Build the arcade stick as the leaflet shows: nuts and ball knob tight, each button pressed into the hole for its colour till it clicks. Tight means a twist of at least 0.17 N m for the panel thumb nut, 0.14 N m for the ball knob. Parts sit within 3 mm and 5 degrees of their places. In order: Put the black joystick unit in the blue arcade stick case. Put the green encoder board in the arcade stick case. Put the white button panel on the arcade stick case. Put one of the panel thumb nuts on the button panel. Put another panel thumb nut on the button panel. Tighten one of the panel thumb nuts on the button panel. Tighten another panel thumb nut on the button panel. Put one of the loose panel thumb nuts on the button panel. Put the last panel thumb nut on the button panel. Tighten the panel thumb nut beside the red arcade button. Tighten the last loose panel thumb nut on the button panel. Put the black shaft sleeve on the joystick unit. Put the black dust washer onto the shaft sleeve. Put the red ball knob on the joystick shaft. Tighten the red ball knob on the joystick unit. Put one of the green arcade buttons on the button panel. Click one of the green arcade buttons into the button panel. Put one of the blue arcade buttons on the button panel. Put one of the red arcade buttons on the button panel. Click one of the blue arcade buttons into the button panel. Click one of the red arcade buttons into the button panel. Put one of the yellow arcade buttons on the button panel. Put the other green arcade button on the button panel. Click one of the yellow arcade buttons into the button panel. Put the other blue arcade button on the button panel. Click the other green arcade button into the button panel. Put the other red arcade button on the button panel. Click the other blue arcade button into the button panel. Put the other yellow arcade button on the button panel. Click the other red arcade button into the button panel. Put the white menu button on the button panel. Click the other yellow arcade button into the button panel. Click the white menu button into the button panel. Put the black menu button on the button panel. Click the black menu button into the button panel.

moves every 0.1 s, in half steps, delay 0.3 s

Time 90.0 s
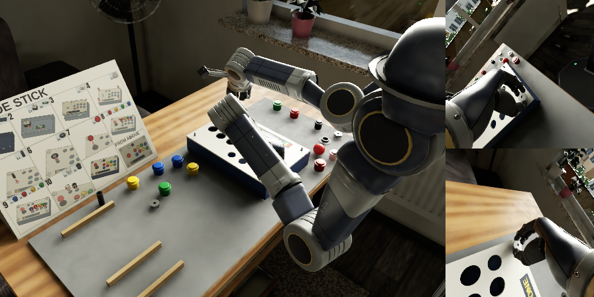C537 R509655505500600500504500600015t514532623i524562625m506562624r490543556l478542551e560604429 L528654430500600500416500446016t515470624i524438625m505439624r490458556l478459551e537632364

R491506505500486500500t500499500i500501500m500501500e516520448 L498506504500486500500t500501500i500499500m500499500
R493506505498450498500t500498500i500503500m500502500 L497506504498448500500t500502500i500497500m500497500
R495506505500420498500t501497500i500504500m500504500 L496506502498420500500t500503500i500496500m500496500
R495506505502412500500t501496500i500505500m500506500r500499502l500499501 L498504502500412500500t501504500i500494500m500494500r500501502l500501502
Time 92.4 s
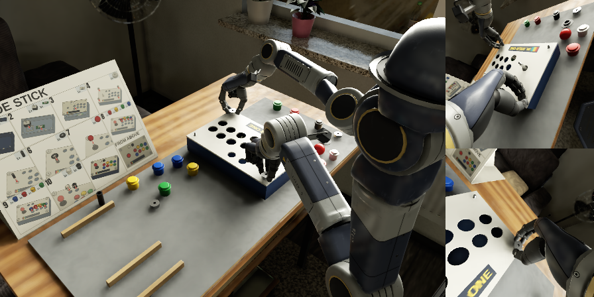C537 R509655505500600500413500550016t514531624i524561625m506563624r490540560l479540554e567611435 L528655430500600499510499401015t518468624i523439624m506438625r490460560l479460555e552633342

R493506507500594498500t503518494i498490497m500491497e486484449 L497504504500592498500t495485495i499505498m500508497
R493506505500592498500t503516495i498491497m500492497e476472465 L497506504500592498500t495488496i499504498m500506497
R490506503502568498500t501508498i499496499m500496499e484480472 L495504507500568500500t498494499i500502500m500503499
R490508503502534498500t500499500i500500499m500500499r500500501l500500501 L497504506498532500500t501500500i500500501m500501500l500500501
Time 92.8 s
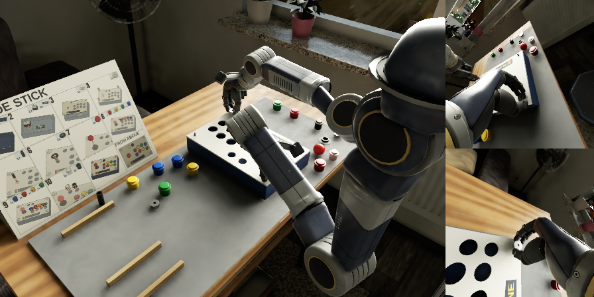C537 R509655505500600499466501594016t515531624i524561625m506563625r490541557l478541552e565609426 L528655430499600500443499418015t517469624i523439625m506438625r491459557l479459552e545634354

R495504505500488500500t500499500i500502500m500501500 L497504506498486500500t501501500i500499500m500499500
R497506504498444500500t500498500i500503500m500503500 L497506504498444500500t500502500i500498500m500498500
R499506506500422500500t500497500i500504500m500504500e546552446 L498504502500420500500t499503500i500497500m500496500
R497504506502416500500t500494500i500507500m500506500r500500502l500500501e551554468 L498504502500414500500t499506500i500494500m500493500r500500502l500500502
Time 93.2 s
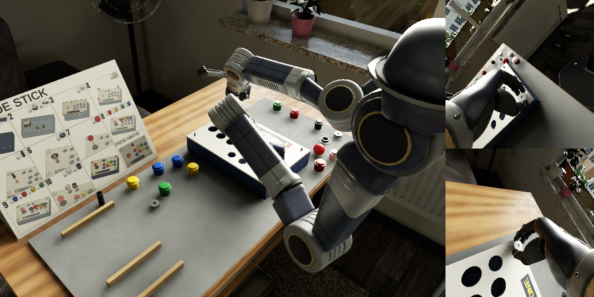C537 R508655505500600500503500600018t515530624i524562625m506564625r490541557l478541552e559603428 L528654430499600500417499444018t518471624i524438625m506437626r491459557l478459552e537632364

R495504505502412500500i500506500m500504500r500498503l501498503 L498504504500412500500t498505500i500493500r500501504l500501504
R493506505500410500500t500497500i499504500r500499506l501498503 L499506506500410500500t498503500i500496500
R493508507498408500500l501499503 L497506504500410500500r500500506l500500503
R493508505498408500500 L498506502500410500500t499500500r499499504l500500502
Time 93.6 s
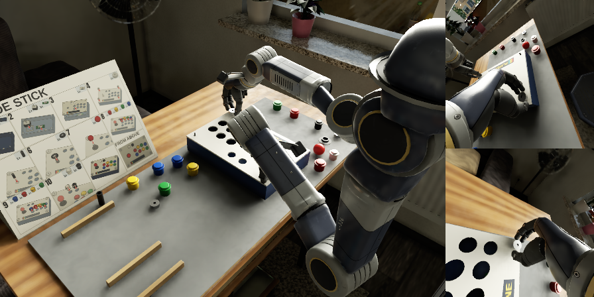C537 R509655505500600500448500585029t515525624i524568625m506569625r490541559l478541553e564609426 L528655430500600499463499407029t517475624i524433625m506431626r491459558l478460554e546634353

R493508505498408500500t500505500i500493500m501496500r500500503l500500503e509504537 L498506504500410500500t499494500i500505500m500506500r499500504l501501503
R490512503496406500500i500491500l500500503e502490548 L498504504500410500500
R487520495494406501500i500496500m500496500e502484554 L498504504500408500500i500505500m500506499
R484526488492404499500t500504500i500496500m500496500e503474558 L498506504500408500500t500495500i500505500m500505499
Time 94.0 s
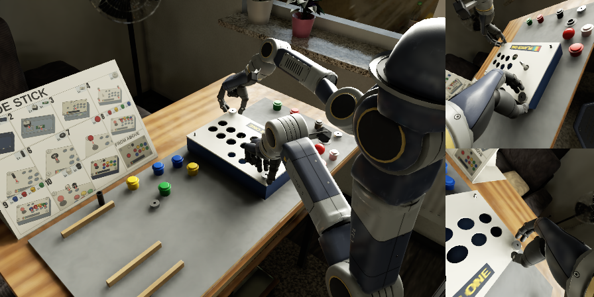C537 R509654506501600501405501532032t515523624i524570625m506570625r490540564l479539557e567611436 L528655430500600499530499405032t515477624i524430625m506429626r490460564l478460558e552633342

R485530480490420497500t500499500m500496500e501476542 L498506504498426502500t500498499i500501500m500502499
R486528482490458497500t499500500i500501500m500501500 L498506504498464502500t501488496i499504498m500505498r500499498l500499499
R484526486492506497500t501510497i499496498m500497498r500501499l500500499 L498506502498512500500t503477492i498508497m499509496r500500497l501500497
R487518493494556499500t502522493i498490496m499492496r500500497l500500497 L498506500498560498500t505470489i498512496m499512495l501500497
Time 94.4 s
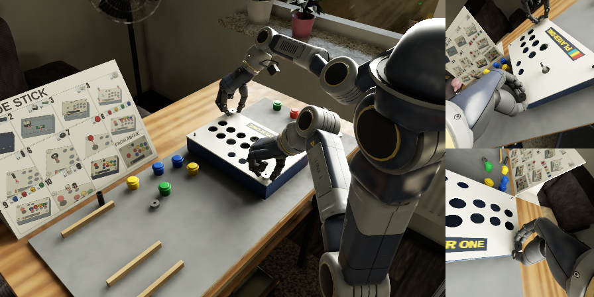C537 R509655505501600501404501471022t515527624i524563625m506565625r490540566l479539560e566603455 L528654430501600501579500439021t515472625i524436625m506437625r490460566l479461559e548634345

R492514499496586498500t503528489i498485495m499488495l501500497 L498506502498588500500m499512495r500500497l501500497
R494508501498592498500t504525491i498487496m499492497r500500497e510568366 L498504502498594500500t503471489i499513496m500513495r500500497
R494508501500592498500t506525490i498486495m500491496r500500497l501501497e513554374 L497504504500592500500t502473489l500500498
R494508503500594498500e518542383 L497506504500592500500t500476491i498512496m500512495r500500497l500500498
